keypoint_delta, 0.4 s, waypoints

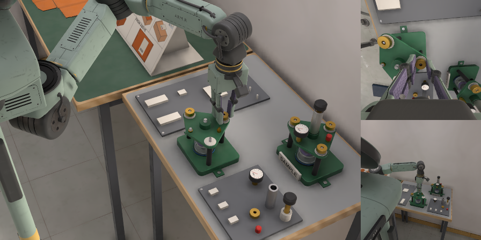R 120 885 952, 0 100 0, 92 0 38, 23. Base. Camera 1005, 1 69 72, 100 -1 0

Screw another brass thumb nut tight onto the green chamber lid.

R500500500505500533494500466
